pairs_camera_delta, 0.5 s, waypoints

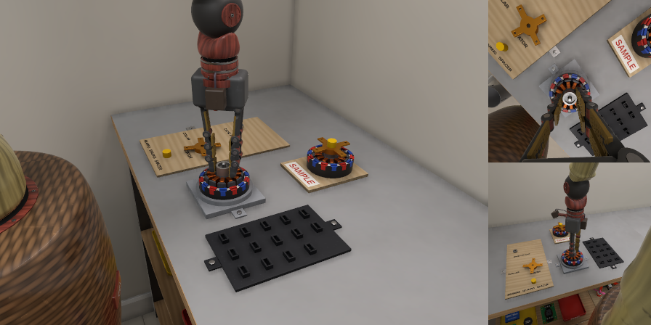R -40 -1 780, 1 86 51, 99 8 -15, 28. Camera 471, -1 -86 -51

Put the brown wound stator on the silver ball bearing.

position x=-2 y=+12 z=+6 rotation rx=+0.0 ry=+0.0 rz=+0.0 grip=-28
